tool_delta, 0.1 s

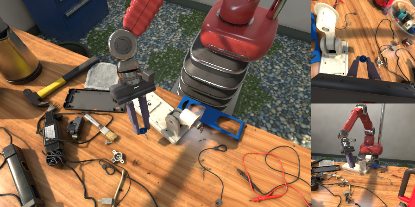R -39 564 264, 16 85 -51, -81 -18 -56, 28. Camera 647, 1 84 54, 100 -1 0

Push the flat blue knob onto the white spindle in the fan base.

R465468479504483506472
